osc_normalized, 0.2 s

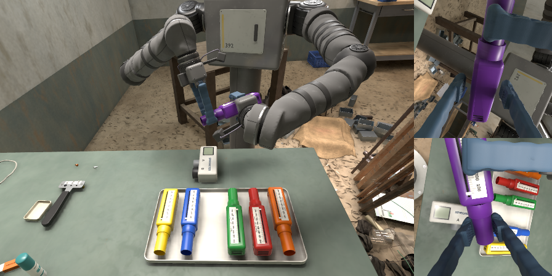R 509 1 227, 20 36 -91, 71 58 39, 27. L 454 78 245, -84 -42 -34, -19 -37 91, 58. Camera 1073 225 609, -74 -31 -60, -35 94 -6

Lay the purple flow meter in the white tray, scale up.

[0.000, 0.000, 0.000, 0.000, 0.000, 0.000, 0.76, -0.007, 0.204, 0.084, 0.000, 0.000, 0.000, 0.06]
